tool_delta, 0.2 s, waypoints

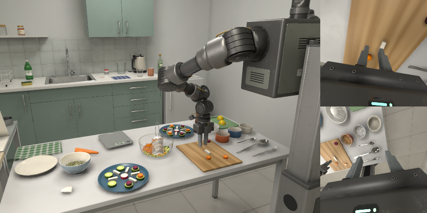R 590 293 1501, 0 100 0, 93 0 36, 60. L 231 590 1236, 0 100 -1, 86 0 51, 26. Base. Camera 665, 0 29 96, 100 1 0

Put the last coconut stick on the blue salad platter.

R500500500501500499500 L503528506500500509500 B500500500
